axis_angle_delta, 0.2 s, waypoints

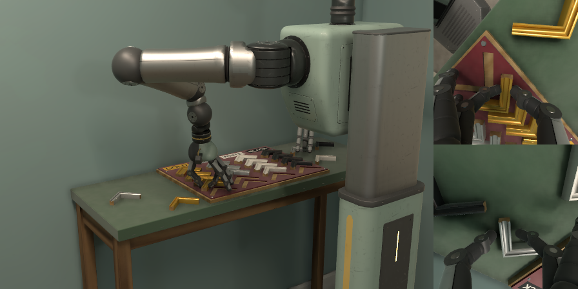R 564 -361 22, 2 6 -100, -70 71 3, 30, tips 0 -24 145, 23 102 130, 0 23 146, -23 99 132. L 405 210 34, 3 -9 -100, 72 70 -4, 11, tips 0 16 144, 23 -80 145, 0 -14 146, -23 -78 145. Base. Camera -981 1088 636, 80 -53 -28, -56 -83 -1

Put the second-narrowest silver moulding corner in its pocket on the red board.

right position: 0.0 -0.1 0.0; rotation: 0.68 -0.73 0.00 0.5; gripper: 2.1; thumb: 0.0 0.5 0.0; index: 0.0 0.0 0.0; middle: 0.0 -0.4 0.0; ring: 0.0 0.3 -0.3
left position: 0.0 0.0 -0.1; rotation: -0.63 0.77 0.07 0.1; gripper: 0.0; thumb: 0.0 -0.1 0.0; index: 0.0 0.1 0.0; middle: 0.0 0.1 0.0; ring: 0.0 0.0 0.0
base: 0.0 0.0 0.0
